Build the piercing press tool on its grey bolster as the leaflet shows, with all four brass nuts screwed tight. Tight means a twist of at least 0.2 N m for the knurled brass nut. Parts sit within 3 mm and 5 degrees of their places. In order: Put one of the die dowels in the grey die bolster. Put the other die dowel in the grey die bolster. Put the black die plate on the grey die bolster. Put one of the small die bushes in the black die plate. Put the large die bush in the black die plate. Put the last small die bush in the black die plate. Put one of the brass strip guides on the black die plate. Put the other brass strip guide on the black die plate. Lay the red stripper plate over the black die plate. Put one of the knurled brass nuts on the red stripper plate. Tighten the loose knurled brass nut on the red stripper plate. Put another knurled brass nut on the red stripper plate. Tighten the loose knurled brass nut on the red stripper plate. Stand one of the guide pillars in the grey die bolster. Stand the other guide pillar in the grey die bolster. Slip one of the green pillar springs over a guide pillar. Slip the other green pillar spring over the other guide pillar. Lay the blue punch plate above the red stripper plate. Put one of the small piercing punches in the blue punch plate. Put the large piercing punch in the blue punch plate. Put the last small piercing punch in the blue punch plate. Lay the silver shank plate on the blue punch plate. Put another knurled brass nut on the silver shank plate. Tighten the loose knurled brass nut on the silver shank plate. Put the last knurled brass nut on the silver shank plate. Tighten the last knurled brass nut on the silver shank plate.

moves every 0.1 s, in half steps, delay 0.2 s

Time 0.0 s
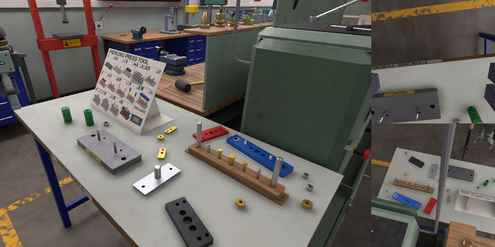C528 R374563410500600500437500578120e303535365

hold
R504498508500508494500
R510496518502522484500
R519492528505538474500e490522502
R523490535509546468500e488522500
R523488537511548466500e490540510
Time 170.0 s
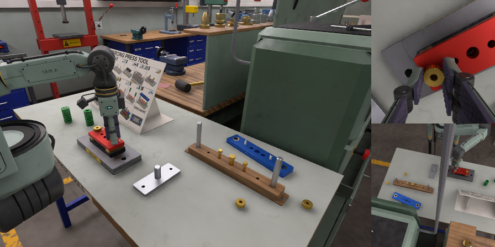C528 R441593413500600500489500599023e356549387

R502502502500616500500e500498500
R502502502500614500500e500498500
R502502502500612500500e500498500
R502502502500612500500e500498500
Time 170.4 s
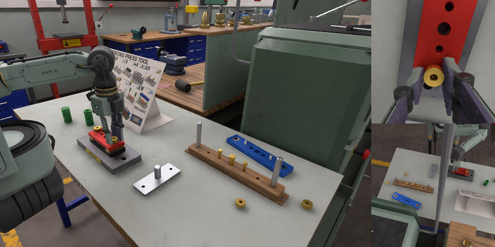C528 R441593414500600500570500572023e356549387

R502502500500618500500e500504502
R502502500500618500500e498498498
R502502500500616500500e500508504
R502502500500616500500e500504502
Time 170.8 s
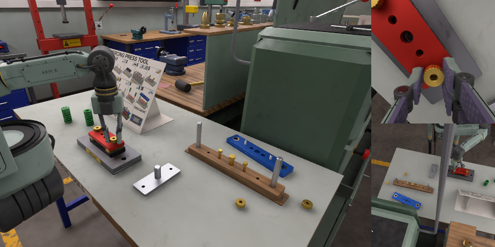C528 R441594414500600500600500494023e356549387

R502502500500616500500e500510504
R502502500500604500500e502526512
R502502498500566500500
hold
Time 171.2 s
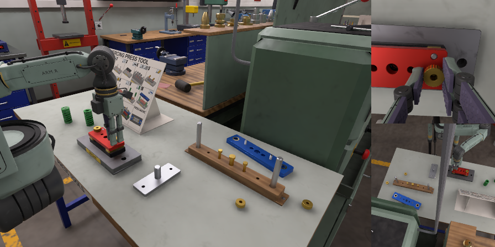C528 R441594414500600500561500420023e356552389

hold
hold
R500502498500500500510
R500502498500500500507
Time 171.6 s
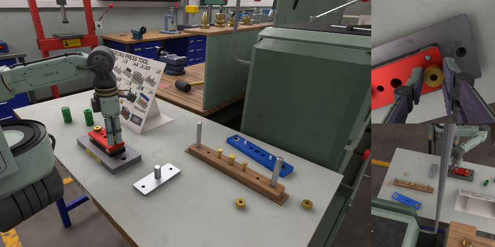C528 R441594414500600501544500410023e356554389

hold
hold
R500500500500474500500
R500500500500432500500e498468486
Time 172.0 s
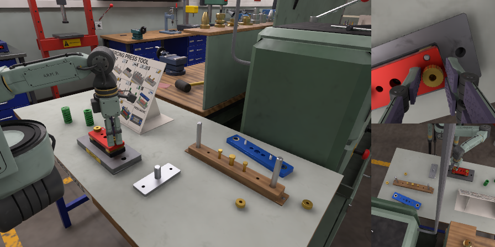C528 R441594414500600501544500410031e356554389

R500500500500402500500e497450478
R500500500500392500500e499446476
R500500502500390498500
R500500500500390498500e501454476
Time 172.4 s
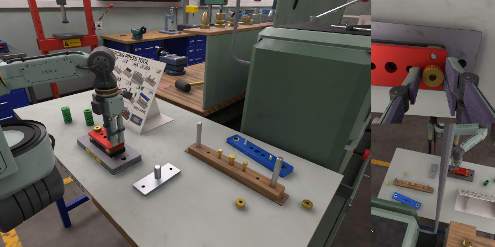C528 R441594414499600500589501454031e356545385

R500498500500390500500e502474488
R500498500500392500500e500496498
R500500500500390498500e500500498
R500500500500392500500e500504502
